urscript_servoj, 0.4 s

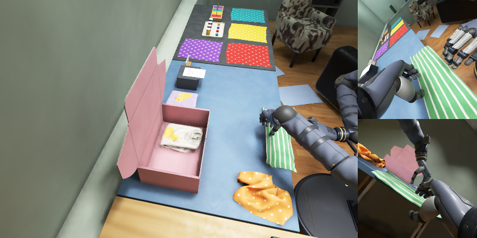R joints 23 31 -89 116 -63 -83 94, 426 -41 804, 76 5 -64, 64 4 77, 53, tips 15 14 124, 21 81 125, 4 82 125, -13 81 121, -27 82 110. L joints 68 16 -75 70 93 -62 -46, 562 -41 844, 0 -2 -100, 1 100 -2, 36, tips 15 -21 124, 21 -72 125, 4 -72 125, -13 -73 122, -27 -75 109. Torso joints 657. Base. Camera 829 647 1588, 13 -66 -73, -98 -19 -1
servoj([0.4063, 0.5391, -1.5448, 2.0279, -1.1055, -1.4470, 1.6341]) # right
rq_move(115) # right
set_thumb([0.015, 0.014, 0.124]) # right
set_index([0.021, 0.081, 0.125]) # right
set_middle([0.004, 0.082, 0.125]) # right
set_ring([-0.013, 0.081, 0.121]) # right
set_little([-0.027, 0.082, 0.110]) # right
servoj([1.1862, 0.2801, -1.3059, 1.2287, 1.6312, -1.0841, -0.7951]) # left
rq_move(159) # left
set_thumb([0.015, -0.021, 0.124]) # left
set_index([0.021, -0.072, 0.125]) # left
set_middle([0.004, -0.072, 0.125]) # left
set_ring([-0.013, -0.073, 0.122]) # left
set_little([-0.027, -0.075, 0.109]) # left
set_torso([0.657])
set_base([0.000, 0.000, 0.0000])

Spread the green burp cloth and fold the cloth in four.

servoj([0.4218, 0.5122, -1.5116, 1.9759, -1.0767, -1.4301, 1.6413]) # right
rq_move(133) # right
set_thumb([0.015, 0.016, 0.125]) # right
set_index([0.021, 0.078, 0.125]) # right
set_middle([0.004, 0.078, 0.125]) # right
set_ring([-0.013, 0.079, 0.121]) # right
set_little([-0.027, 0.081, 0.110]) # right
servoj([1.1619, 0.2616, -1.3134, 1.1937, 1.6136, -1.0649, -0.8221]) # left
rq_move(158) # left
set_index([0.021, -0.073, 0.125]) # left
set_middle([0.004, -0.073, 0.125]) # left
set_base([0.000, 0.000, 0.0006])
